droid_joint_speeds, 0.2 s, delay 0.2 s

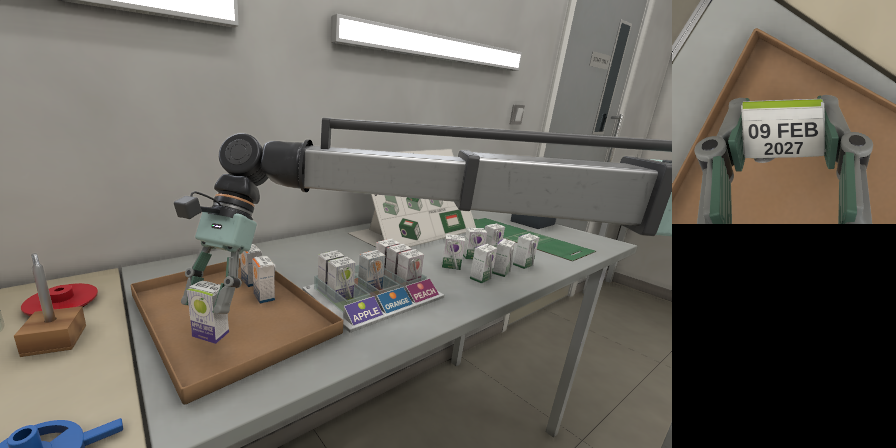R joints 42 91 216 216 31 -85 -79, 811 -522 106, 41 31 -86, 60 -80 0, 46. Torso joints 641. Base. Camera 906 -25 386, -52 -80 -31, -84 53 3

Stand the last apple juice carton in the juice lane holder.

[0.03, 0.09, -0.106, -0.106, -0.37, 0.43, 1.15, 0.55, 0.000, 0.000, 0.000, 0.00]
